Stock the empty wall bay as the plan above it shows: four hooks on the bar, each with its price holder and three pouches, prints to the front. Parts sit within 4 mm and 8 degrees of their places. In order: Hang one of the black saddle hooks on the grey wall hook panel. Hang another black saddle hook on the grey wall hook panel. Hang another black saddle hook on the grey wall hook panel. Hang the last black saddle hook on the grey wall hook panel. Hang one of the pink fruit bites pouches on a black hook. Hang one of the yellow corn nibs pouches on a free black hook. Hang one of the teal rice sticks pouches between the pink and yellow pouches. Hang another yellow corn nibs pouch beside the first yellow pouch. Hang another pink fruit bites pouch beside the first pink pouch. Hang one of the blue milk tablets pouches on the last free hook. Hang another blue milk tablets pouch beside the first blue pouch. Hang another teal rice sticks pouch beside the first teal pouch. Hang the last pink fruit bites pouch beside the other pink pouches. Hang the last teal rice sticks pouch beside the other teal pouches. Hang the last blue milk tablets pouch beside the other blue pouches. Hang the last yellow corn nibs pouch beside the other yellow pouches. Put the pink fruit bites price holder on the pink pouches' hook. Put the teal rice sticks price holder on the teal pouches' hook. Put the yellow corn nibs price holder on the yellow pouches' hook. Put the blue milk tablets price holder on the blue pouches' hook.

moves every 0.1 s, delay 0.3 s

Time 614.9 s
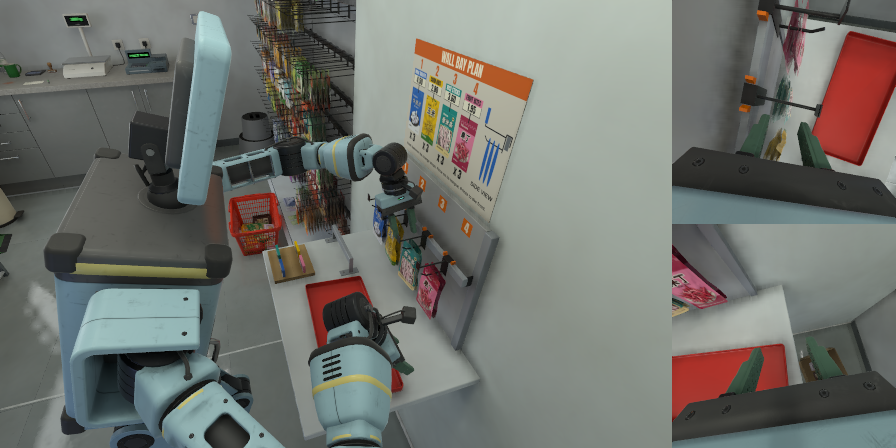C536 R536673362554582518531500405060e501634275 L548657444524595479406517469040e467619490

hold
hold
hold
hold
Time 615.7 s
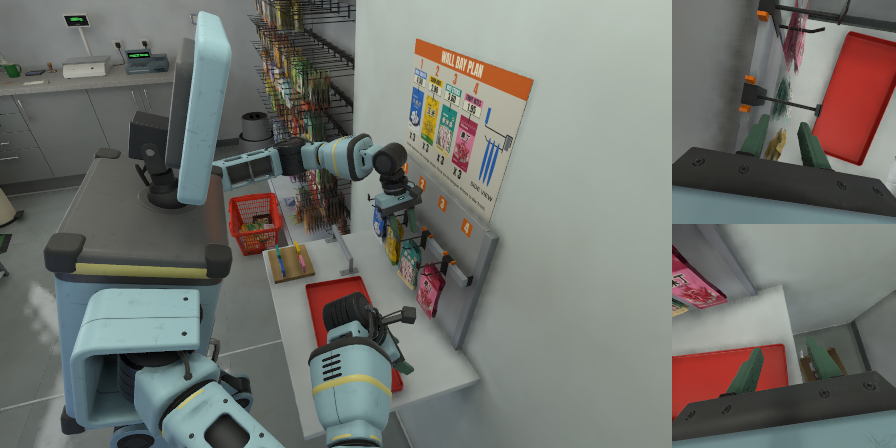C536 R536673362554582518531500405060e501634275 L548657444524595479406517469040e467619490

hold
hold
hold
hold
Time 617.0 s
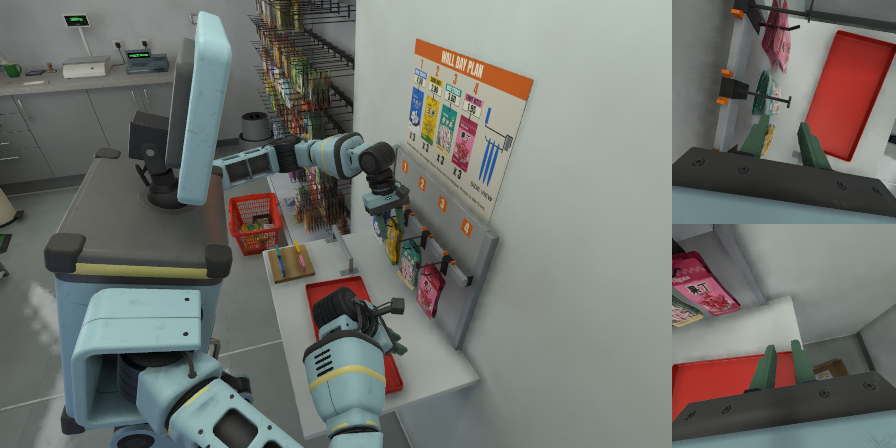C536 R536671368563575520531500405022e504636279 L540655442525595479407518469040e464619496

R497490539506500481500 L472502506511533493527
R498490540505500482500 L479506512514542492500
R499492540505500483500 L482507515516546491500e485499513
R501495541504501485500 L483509516517547491500e484498513
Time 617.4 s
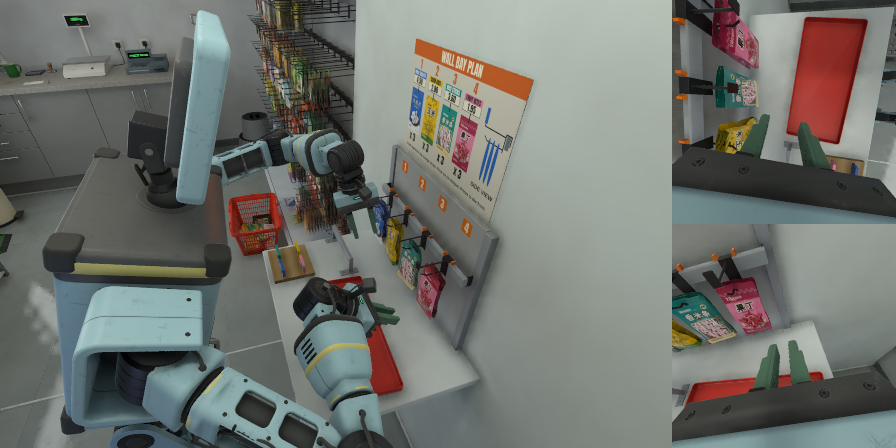C536 R534667386582550527531500405014e510644295 L519652440526595481403524492040e455618505

R502497542504502487500 L483510516517547492500e484500513
R503497543503502488500 L483511516517548493500e484502512
R504497543503501489500 L483512516518548493500e483502512
R504496543503501489500 L483512515518548493500e482502512
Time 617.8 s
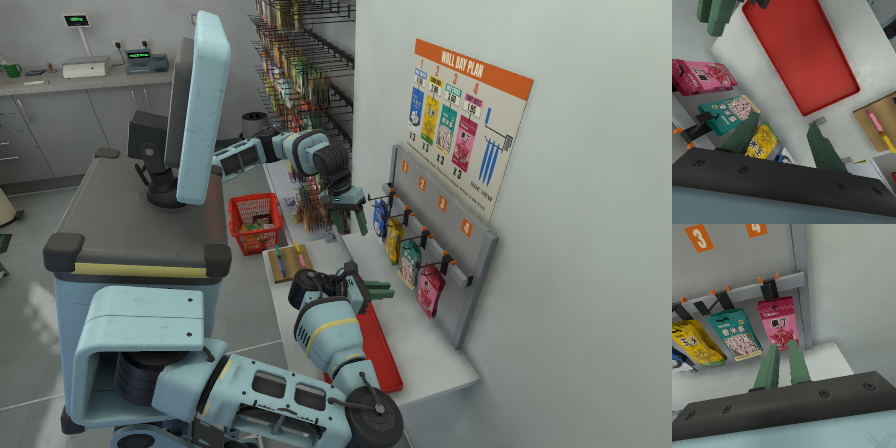C536 R534664404592528528530500404014e513650314 L511656446527595486425530559067e448618511

R504499542503501489500 L483515515518548494500e481503512
R507499538503501490500 L483516515518548495500e481503511
R511498532502501492500 L482516515519547495500e480503511
R516499521 L482518515519547496500e480503510
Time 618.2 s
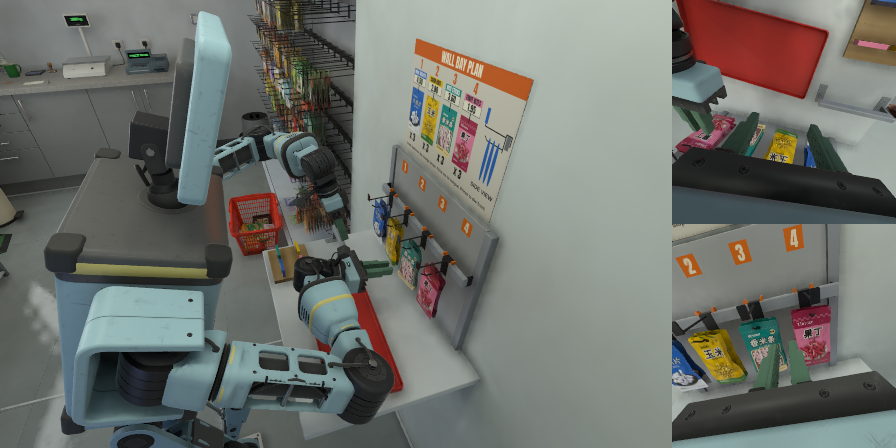C536 R535663423596510527527500404014e512653333 L503661452528595491488513598067e441619516

R521500512501500499500 L482519515519548497500e480503509
R523500507 L482520514519548497500e478503509
R521500506 L481521515520547498500
R516499505 L481521515520547499500
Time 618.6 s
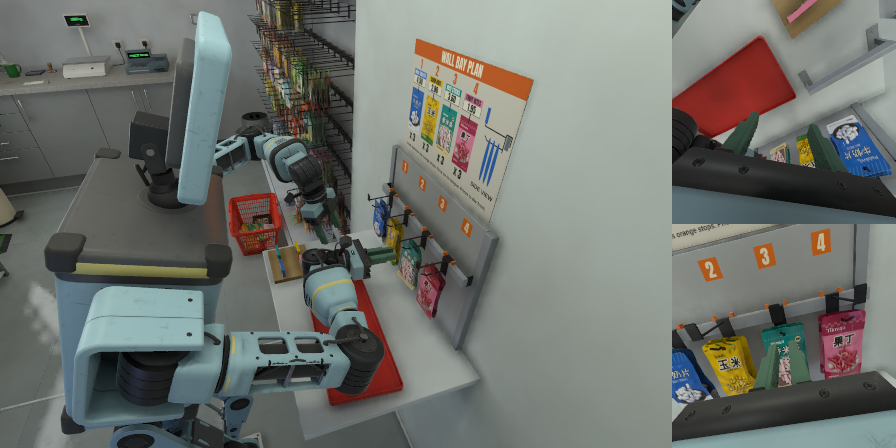C536 R540662435597500525525500403014e509653346 L495668459530595496555486582067e432621521

R511501503 L481524515520547500500
R507500502 L481525515520547500500
R506500502 L481525515521547500500
R504500501 L481526515521547501500e479502505
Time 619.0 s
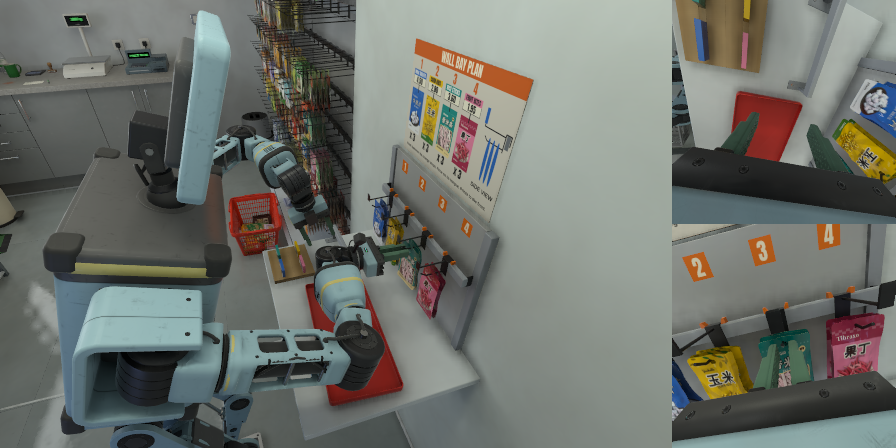C536 R548662437597500526526500403014e509651348 L488676465532595501591469529067e423622524

R503500500 L481527515521547502500e480501504
R499500500 L481527514521546503500
R495500499 L481527513520544503500
R486500496500499500500 L485522511516535502500
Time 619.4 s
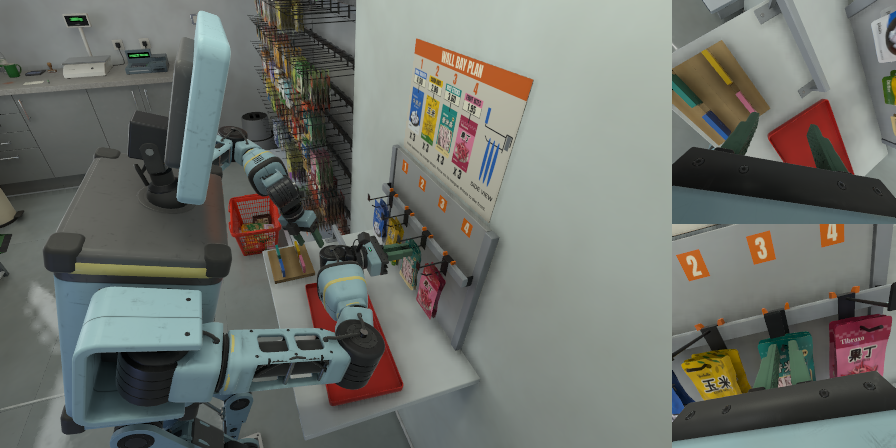C536 R551662438597500526526500403014e509651348 L479689472534594507581475446067e413625526

R478500494 L489516508511524502500
R473500497500499500500 L495508504506512501500
R472501504500499500500
R474501520500498500500
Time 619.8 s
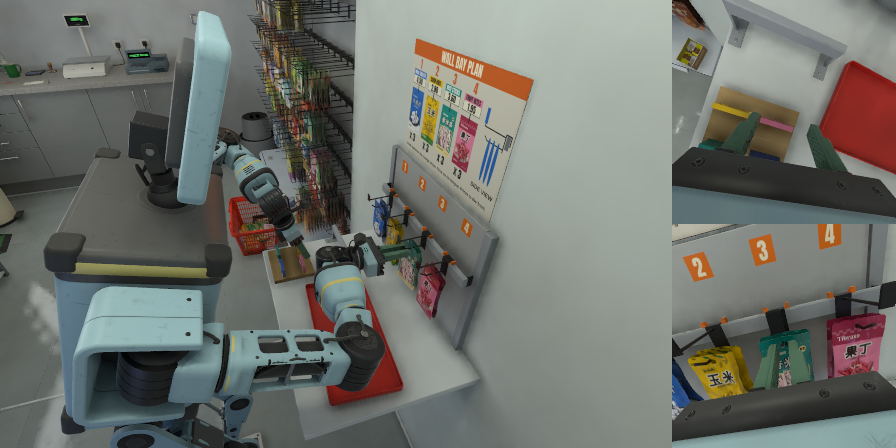C536 R547662437596500527527500404014e510651347 L472699477536593511537497407067e405627527

R477500534500498499500
R482500541500497499500
R487500542499497500500
R496500536500497501500
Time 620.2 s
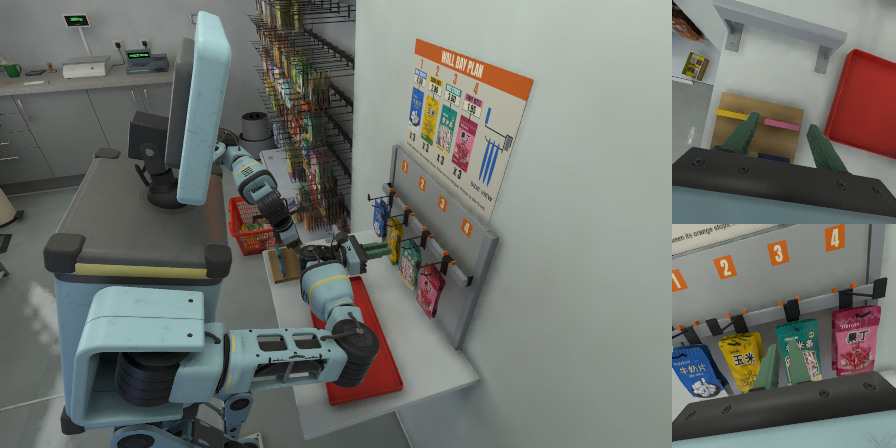C536 R535662442596500529529501404014e507654351 L471700477536593512531500405067e404627528

R505500527
R515500517e496492513
R521499511
R520500506
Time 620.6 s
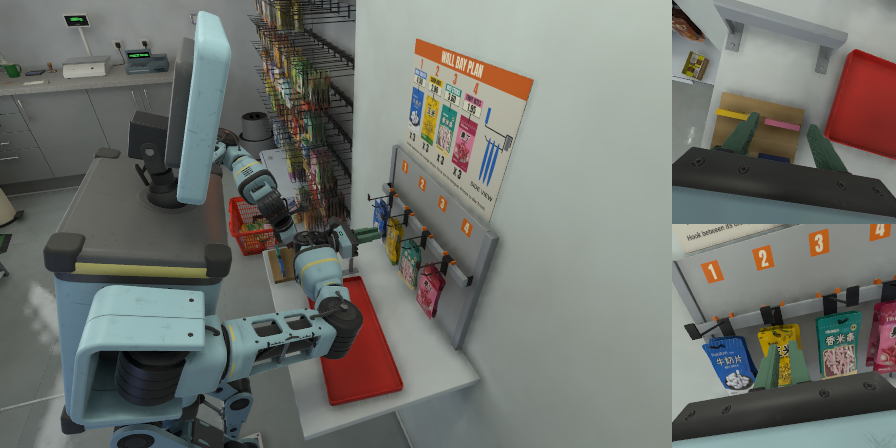C536 R531662458595500532532500405014e500654365 L471700477536593512531500405067e404627528

R515501504
R511499503
R508499503
R506500502
